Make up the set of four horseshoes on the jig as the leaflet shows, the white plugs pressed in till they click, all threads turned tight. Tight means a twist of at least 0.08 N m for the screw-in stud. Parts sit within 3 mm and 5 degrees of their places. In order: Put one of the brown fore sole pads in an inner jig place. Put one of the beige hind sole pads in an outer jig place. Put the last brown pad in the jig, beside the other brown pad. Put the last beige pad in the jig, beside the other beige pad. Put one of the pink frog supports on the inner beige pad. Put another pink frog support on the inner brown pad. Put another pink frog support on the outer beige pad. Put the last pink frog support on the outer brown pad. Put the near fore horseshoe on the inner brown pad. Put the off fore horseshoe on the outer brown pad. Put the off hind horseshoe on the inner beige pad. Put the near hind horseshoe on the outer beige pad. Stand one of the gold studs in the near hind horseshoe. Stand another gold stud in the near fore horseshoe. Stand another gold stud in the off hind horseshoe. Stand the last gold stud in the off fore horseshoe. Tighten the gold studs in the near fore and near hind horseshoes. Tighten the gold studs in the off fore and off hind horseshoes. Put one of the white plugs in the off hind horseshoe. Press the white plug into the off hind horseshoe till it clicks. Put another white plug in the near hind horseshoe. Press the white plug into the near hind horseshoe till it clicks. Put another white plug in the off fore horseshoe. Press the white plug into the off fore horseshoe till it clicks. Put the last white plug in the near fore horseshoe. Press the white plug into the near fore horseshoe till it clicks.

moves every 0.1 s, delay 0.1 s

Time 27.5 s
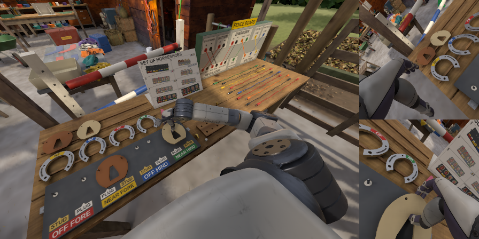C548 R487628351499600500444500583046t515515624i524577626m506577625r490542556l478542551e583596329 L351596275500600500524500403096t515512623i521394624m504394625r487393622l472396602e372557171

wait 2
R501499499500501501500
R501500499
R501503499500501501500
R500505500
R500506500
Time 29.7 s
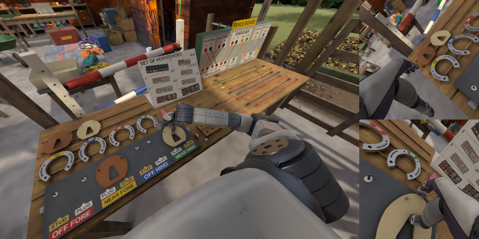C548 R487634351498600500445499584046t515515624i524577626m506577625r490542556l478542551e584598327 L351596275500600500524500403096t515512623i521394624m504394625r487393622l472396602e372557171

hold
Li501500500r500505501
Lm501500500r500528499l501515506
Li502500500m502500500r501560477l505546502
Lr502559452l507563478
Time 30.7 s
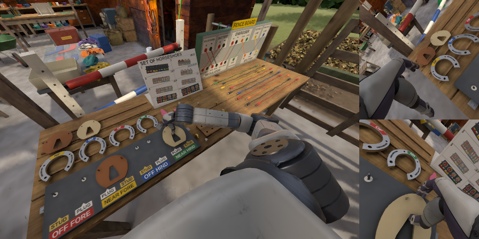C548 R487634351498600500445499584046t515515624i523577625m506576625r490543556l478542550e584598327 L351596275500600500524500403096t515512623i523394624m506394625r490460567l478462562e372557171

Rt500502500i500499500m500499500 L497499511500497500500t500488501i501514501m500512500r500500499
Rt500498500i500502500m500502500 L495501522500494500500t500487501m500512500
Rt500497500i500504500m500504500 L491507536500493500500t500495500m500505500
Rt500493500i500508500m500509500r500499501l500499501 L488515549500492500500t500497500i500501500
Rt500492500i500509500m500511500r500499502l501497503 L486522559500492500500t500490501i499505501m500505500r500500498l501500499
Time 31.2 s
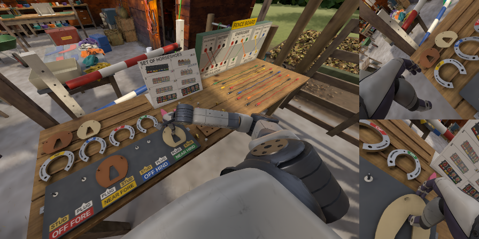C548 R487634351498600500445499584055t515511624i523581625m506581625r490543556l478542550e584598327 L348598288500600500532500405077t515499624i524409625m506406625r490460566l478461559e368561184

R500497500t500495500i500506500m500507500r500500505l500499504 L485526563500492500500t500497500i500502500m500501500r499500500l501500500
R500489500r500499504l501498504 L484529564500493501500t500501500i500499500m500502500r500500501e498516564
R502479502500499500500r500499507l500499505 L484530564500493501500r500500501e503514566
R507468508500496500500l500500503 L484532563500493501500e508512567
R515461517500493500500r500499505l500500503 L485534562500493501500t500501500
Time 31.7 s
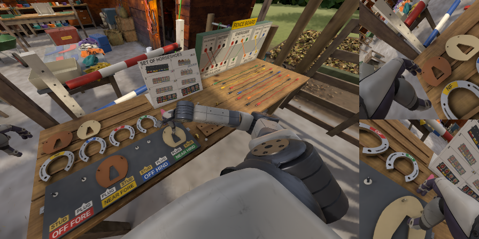C548 R487629351498600500444499583066t515506624i523587625m506588625r490541563l478539556e584597328 L341610315501600500543499410074t515497625i524409626m506409625r490460566l479461559e367568209

R524456528500490500500r500500502 L486536559500492501500
R532455536500490500500 L488536553501492501500
R536456541500490500500l501500501 L490534542501492501500
R538459543500490500500 L492529529501494501500
R538463543500490499500 L495523517500496501500
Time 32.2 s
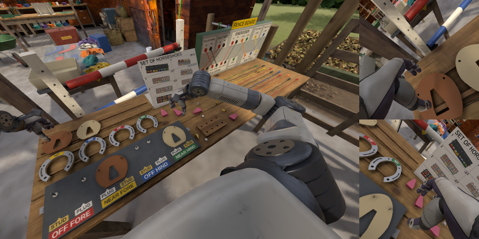C548 R500608366499600499432500573066t515506624i523587625m506588625r490541566l479539559e595580329 L335627340501600500554499416074t515498625i524409626m506409625r490460566l479461559e377573240

R536468540500491500500l500500501 L497516507
R531476535500491500500 L498508502
R525483528500491500500
R516492519500493499500
R510498511500495499500
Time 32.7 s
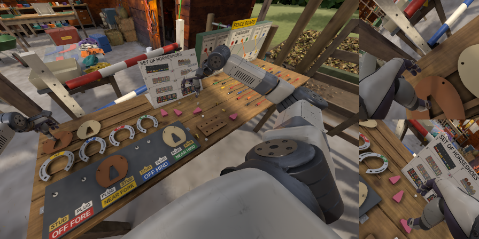C548 R516596384499600499422500562066t515506624i523587625m506588625r490541566l479539560e602569327 L334632343500600500555500417074t515498625i524409626m506409625r490460566l479461559e382575248

R504501505
R501501502501499500500 L500500500
hold
hold
L500507501501499500500
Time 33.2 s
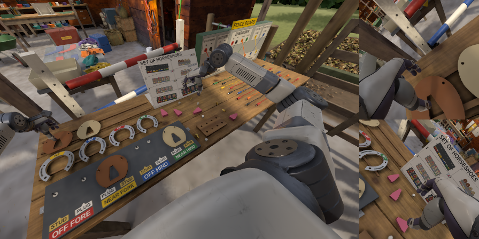C548 R517596386500600500420500559066t515506624i523587625m506588625r490541566l479539560e602569327 L334632343500600500555500417074t515498625i524409626m506409625r490460566l479461559e382575248

L499514501
L499518500
L500514500t500496500i500504500m500505500
L500508500
Lt500496500i500504500m500505500
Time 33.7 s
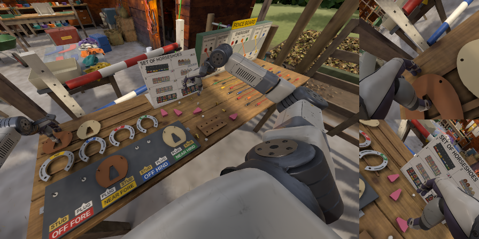C548 R517596386500600500420500559066t515506624i523587625m506588625r490541566l479539560e602569327 L334638343500600500556500417070t515496625i524411626m506411625r490460566l479461559e384578249

Lt500496500i500504500m501505500
Lt500496500i500504500m501505500
Lt500496500i500504500m500505500
Lt500496500i500505500m500505500
Lt500496500i500505500m500505500
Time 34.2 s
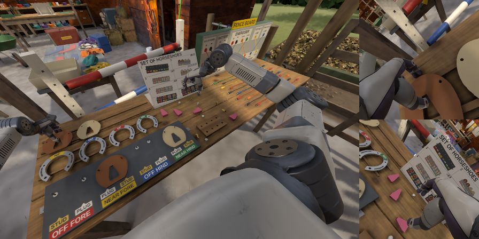C548 R517596386500600500420500559066t515506624i523587625m506588625r490541566l479539560e602569327 L334638343500600500556500417058t515491625i524417626m506419625r490460566l479461559e384578250

Lt500496500i500505500m500505500
Lt500496500i500505500m500505500
Lt500496500i500505500m500505500
Lt500496500i500505500m500505500
Lt500501500i500506500m500500499
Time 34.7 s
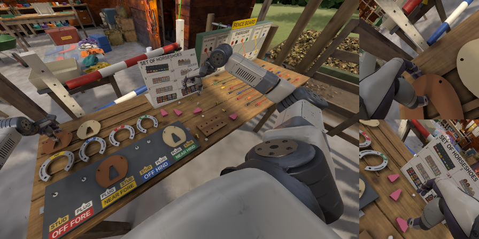C548 R517596386500600500420500559066t515506624i523587625m506588625r490541566l479539560e602569327 L334638343500600500556500417046t515486625i524425626m506426626r490460566l479461559e384578250

Li500506500
Lt500496499i500502499m500503499
Lt501487498i499503499m500506499r500500498l500500498
Lt501480497i499505498m500509498r500500497
Lt501480497i499508499l501500497
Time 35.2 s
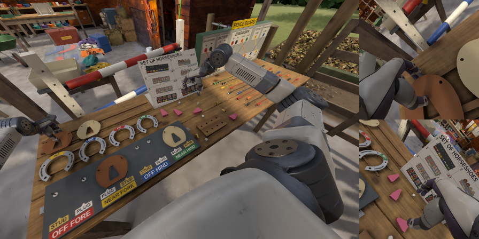C548 R517596386500600500420500559066t515506624i523587625m506588625r490541566l479539560e602569327 L334638343500600500556500417043t515485624i524427625m507427625r490460564l479461558e384578250

L500499500m499510498r500500497
L500493500i499509499r500500497l501499498
L501487499t501482497i499509498l500500498
L506480493r500500497l500500498
L514478484e479494466
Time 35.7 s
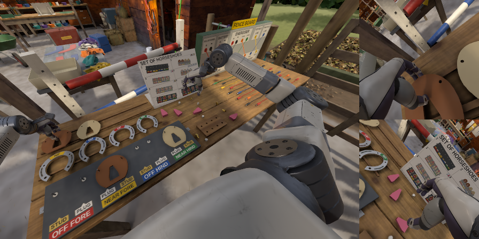C548 R517596386500600500420500559066t515506624i523587625m506588625r490541566l479539560e602569327 L335634342500600500556500417042t515485624i524427625m506427625r490460561l479460555e381577247

L524480472r500499497l500499498e474495452
L533484463e475496445
L540488455e479498440
L545491450r499499498l500499498e483497441
L547494448e488497444
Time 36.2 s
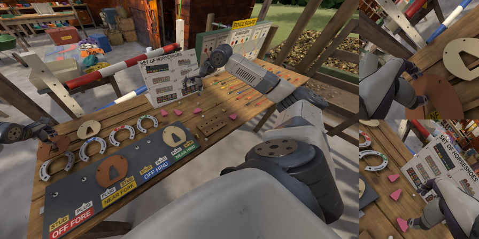C548 R517596386500600500420500559066t515506624i523587625m506588625r490541566l479539560e602569327 L348627327499600501556501417042t515485624i524427625m506427625r490459558l479459553e372575227

L548496447e492496447
L548498448r500498499e495495451
L547499448e498495454
L546501449e500493458
L544503451
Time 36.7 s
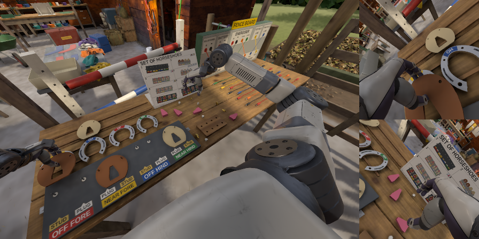C548 R517596386500600500420500559066t515506624i523587625m506588625r490541566l479539560e602569327 L371625302499600501556501417042t515485624i524427625m506427625r490457556l478459551e368573201

L539505457
L532507465
L522507476
L514508485
R500500500 L507505493
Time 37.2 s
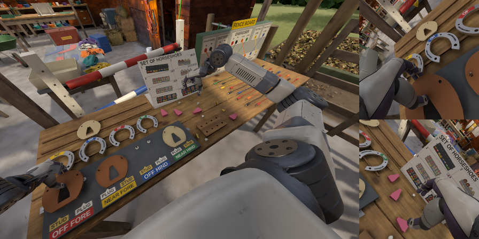C548 R517596386500600500420500559066t515506624i523587625m506588625r490541566l479539560e602569327 L386628285500600501556501417042t515485624i524427625m506427625r490457556l478459551e369571187

hold
hold
hold
L499500501499500500500
L499499501498501502500
L500500502498501503500
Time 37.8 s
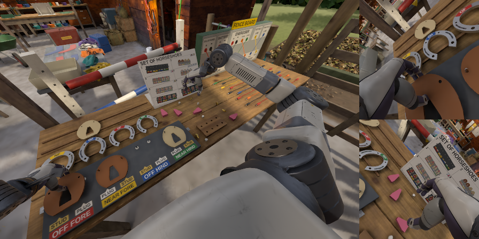C548 R517596386500600500420500559066t515506624i523587625m506588625r490541566l479539560e602569327 L387629284500600500556500417042t515485624i524427625m506427625r490457556l478459551e370572186

L501502501t500482497m501510496
L501505500
L500507499
L500507500500501500500
L500506500
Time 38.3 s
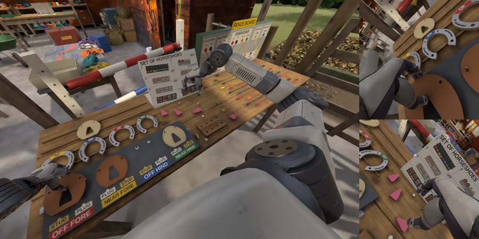C548 R517596386500600500420500559066t515506624i523587625m506588625r490541566l479539560e602569327 L387630284497600499556500417042t515485624i524428625m507427625r490457556l478459551e370573187

L500506500
L500507500
L500507500
L500506500
L500506500
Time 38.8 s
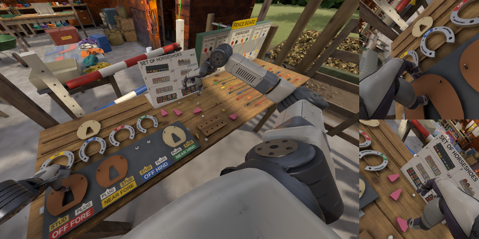C548 R517596386500600500420500559066t515506624i523587625m506588625r490541566l479539560e602569327 L387633284497600499555500416042t515485624i524428625m507427625r490457556l478459551e370574187

L500506500
L500500500
hold
hold
hold
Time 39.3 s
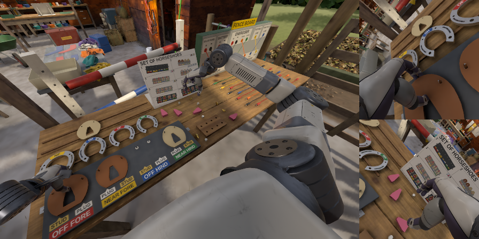C548 R517596386500600500420500559066t515506624i523587625m506588625r490541566l479539560e602569327 L387634284497600499555500416042t515485624i524428625m507428625r490457556l478459551e370574187

hold
hold
Lt501487498i499505499m499507498
Lt500496500i500501500m500502500
Lt500501500i500499500m500499500
Lt500503500i500496500m501497500
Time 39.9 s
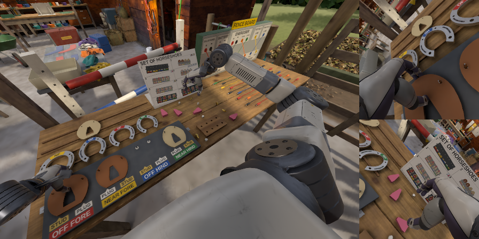C548 R517596386500600500420500559066t515506624i523587625m506588625r490541566l479539560e602569327 L387634284497600499555500416044t515486624i524427625m507427625r490457556l478459551e370574187

Lt500505500i500493500m500493500
Lt500509500i500487500m500487500r500500503l501502503
Lt500507500i500486500m499490500r500501504l500502505
Lt500501500i499489500r500502507l500501504
L500498500i500497500r500501504l500500502
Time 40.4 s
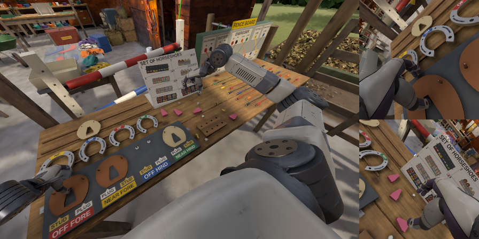C548 R517596386500600500420500559066t515506624i523587625m506588625r490541566l479539560e602569327 L387634284497600499555500416067t515494624i524411625m506415625r490458560l478460555e370574187

L500491500i500503500r500500503l500500502
L499483503t500504500i500498500m500494500r500500502
L495482516t500505500r500500502
L491485532500499500500l501500502
L486489550500499499500i500499500r500501501
